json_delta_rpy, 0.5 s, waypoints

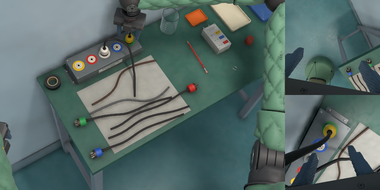R 643 -648 143, 0 0 -100, -100 0 0, 59. L 876 -33 318, 0 0 -100, 0 -100 0, 110. Camera 504 234 1424, 2 -45 -89, -97 -22 9

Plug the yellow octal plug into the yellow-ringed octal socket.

{"right": {"position": {"x": -0.6, "y": -6.2, "z": -10.0}, "grip": 0.43}, "left": {"position": {"x": -0.7, "y": 0.1, "z": 0.3}, "rotation": {"roll": 0.0, "pitch": -0.1, "yaw": 0.0}}}
